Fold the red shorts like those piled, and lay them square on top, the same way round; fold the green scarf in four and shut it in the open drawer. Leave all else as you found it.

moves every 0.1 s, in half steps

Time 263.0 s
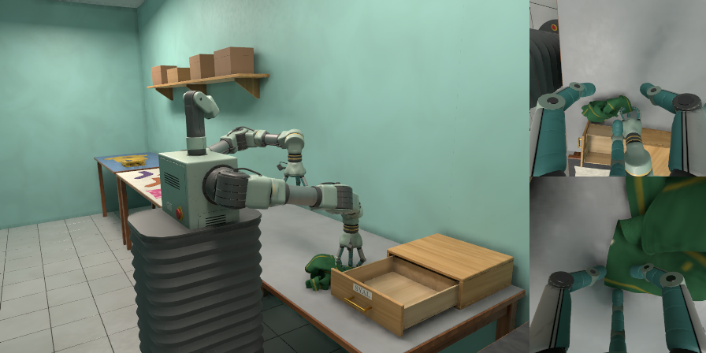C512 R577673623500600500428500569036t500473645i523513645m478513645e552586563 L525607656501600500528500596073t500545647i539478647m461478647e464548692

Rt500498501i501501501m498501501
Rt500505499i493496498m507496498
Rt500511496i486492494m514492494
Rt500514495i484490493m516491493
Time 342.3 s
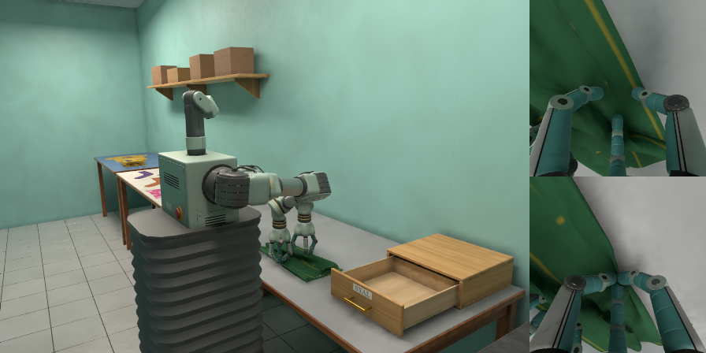C512 R507673642500600500412500548000t500491643i507503642m493503642e537581587 L535672658500600500585500552047t500532647i528484647m473484647e473589684

L500502498
L502502500
L506502502
L508502503
L510502505
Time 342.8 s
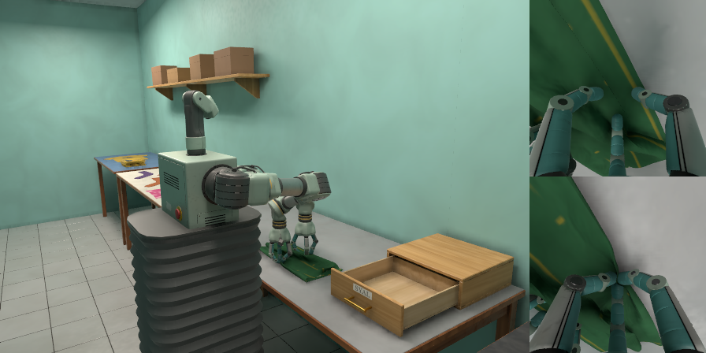C512 R507673642500600500412500548000t500491643i507503642m493503642e537581587 L535672659500600499586501552047t500531647i527483647m473483647e474589684

L513502507502500500500m498501501
L513502507
L513502507m498502500
L513504507i501501500
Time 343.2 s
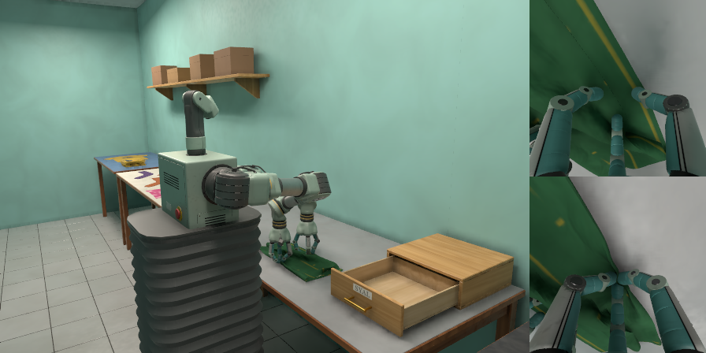C512 R507673642500600500412500548000t500491643i507503642m493503642e537581587 L537672660499600500586501552048t500531647i527483647m472483647e475589683

L513504509
L513504509
L513504509t500501500i501502500
L513504509m499503500
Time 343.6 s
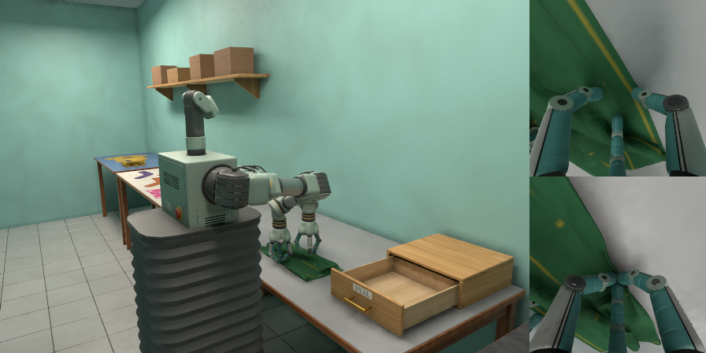C512 R507673642500600500412500548000t500491643i507503642m493503642e537581587 L539672661499600500586501552048t500531647i527483646m472483646e476589681

L513504509i501503500
L513504507t500502500
L513504509i502503501
L513504509m499503501
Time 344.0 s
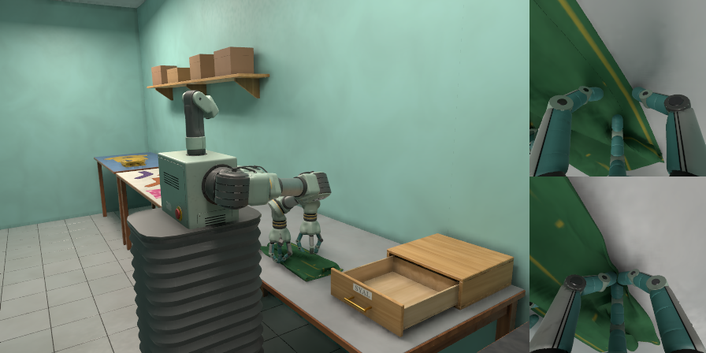C512 R507673642500600500412500548000t500491643i507503642m493503642e537581587 L541672662499600500586501552048t500532646i527483646m472483646e477590680

L513504509t500500501
L511504507t500499500i502504501m499503501
Rm529485474 L509504507
Lm499504500
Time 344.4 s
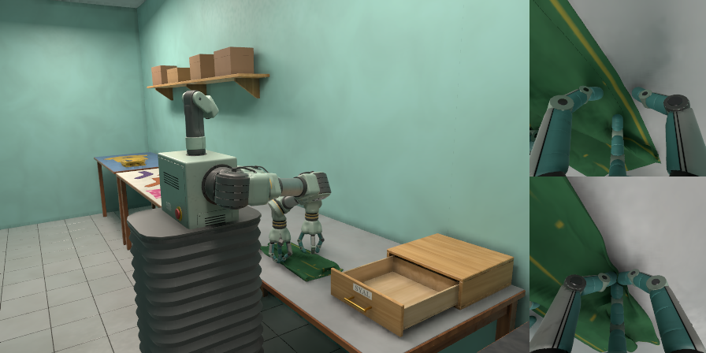C512 R507673642500600500412500548000t500491643i507503642m493503642e537581587 L543672663499600500585501552048t500532647i528483647m472484647e478590679

Li501504500
L502504502
hold
hold
